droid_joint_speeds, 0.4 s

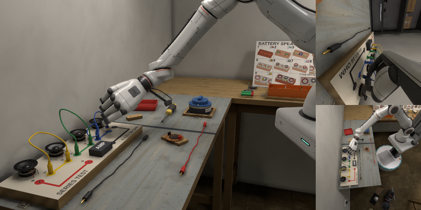R joints 24 44 95 -68 -53 2, 801 -146 860, 74 -18 -64, 29 95 8, 0, tips 24 52 155, 26 79 157, 9 64 89, -14 61 79, -32 59 72. Torso joints 504. Base. Camera 641 865 1232, -4 -96 -29, -100 4 -2

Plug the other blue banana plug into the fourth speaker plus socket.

[-0.01, -0.03, 0.08, 0.05, 0.00, -0.07, 1.00, 0.000, 0.000, 0.000, 0.000, 0.000, 0.000, 0.000, 0.000, 0.000, 0.000, 0.000, 0.000, 0.000, 0.000, 0.000, 0.000, 0.000, 0.000, 0.000]
